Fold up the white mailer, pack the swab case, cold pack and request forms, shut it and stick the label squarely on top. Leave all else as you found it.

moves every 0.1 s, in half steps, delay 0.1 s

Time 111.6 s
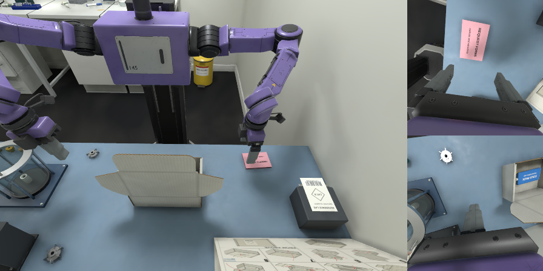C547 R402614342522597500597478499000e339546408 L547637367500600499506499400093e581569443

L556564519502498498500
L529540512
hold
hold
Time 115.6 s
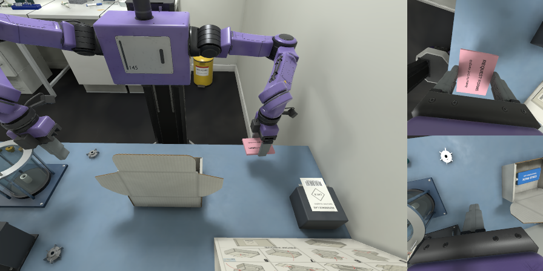C547 R402614342522597500597478499000e339546408 L554633369500600499507499400073e582577449

L372488460502504500500
L366498458
L364500457500504502500
L366500456498504502500
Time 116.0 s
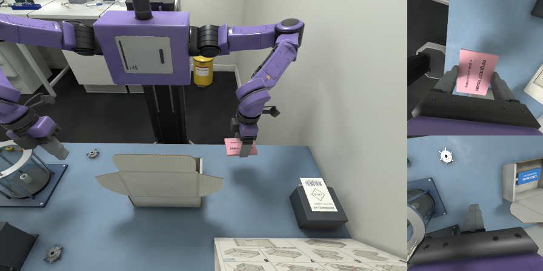C547 R402614342522597500597478499000e339546408 L535629363501600501505500400073e578559433

L366500458498506502500e425446400
L366500458e419460402
L366502458500504502500
L366504456500504502500
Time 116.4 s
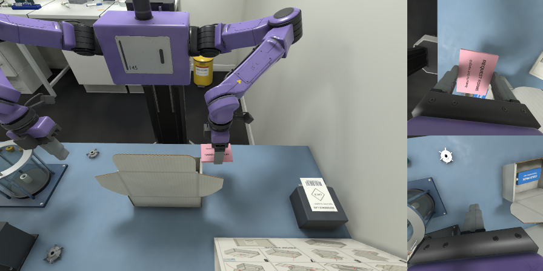C547 R402614342522597500597478499000e339546408 L513629356501600500503500400073e565548416

L366508456500504502500
L366512456500504502500e397496421
L366516458498504502500e396508427
L374518461e399516435
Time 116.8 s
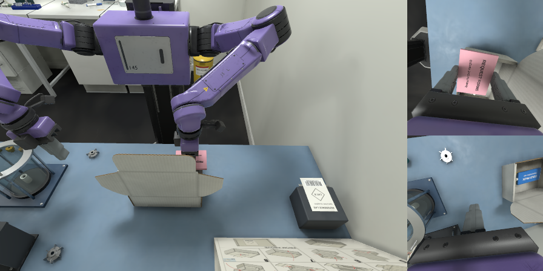C547 R402614342522597500597478499000e339546408 L492630349501600501501501400073e549544402

L409514471
L450508484
hold
L498500498500502502500
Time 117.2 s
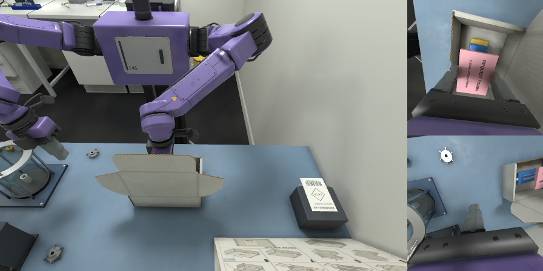C547 R401614341522597500597478499000e339546408 L475632344501600500499500400073e535546393

hold
hold
hold
L500520500
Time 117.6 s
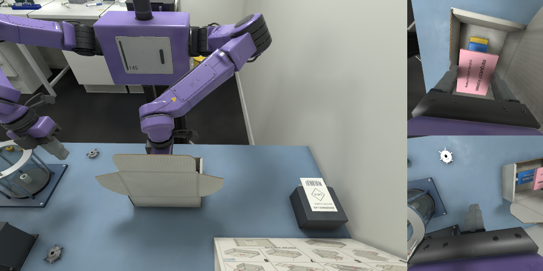C547 R402614342522597500597478499000e339546408 L475632343500600500499500400073e535547393

L500542500500498500500
L502566500
L500576500
L500568500
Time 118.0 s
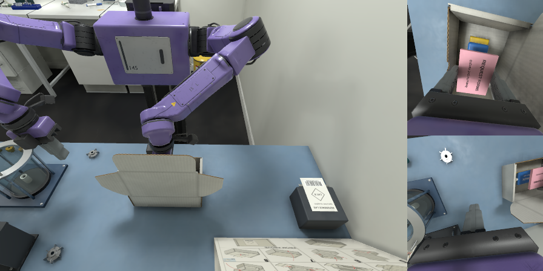C547 R402614342522597500597478499000e339546408 L475638343500600500499500400073e534549392

L500552502
L500528500
L500514500498500500515
Le506508499
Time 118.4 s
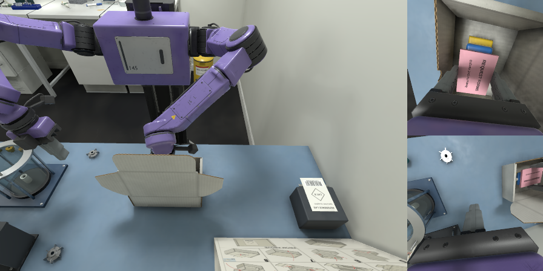C547 R402614342522597500597478499000e339546408 L475647343500600500499500400073e533553389

L500500500
hold
hold
hold
